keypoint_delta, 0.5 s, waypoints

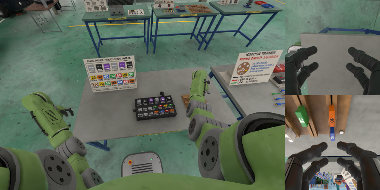R 536 729 527, 57 82 6, -12 0 99, 17, tips 18 -17 147, 18 17 146, -18 17 146, -18 -17 146. L -505 679 252, 0 100 0, -13 0 99, 60, tips 19 38 147, 18 -38 147, -18 -37 147, -18 38 146. Base. Head -7 56. Camera 810, 0 83 56, 100 0 0

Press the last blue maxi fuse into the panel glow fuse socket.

R506507503501501497499500506i500501499m500500500r500500500 L500500500499500504500500495t500501500i500499500m500500500r500500500 B500500500
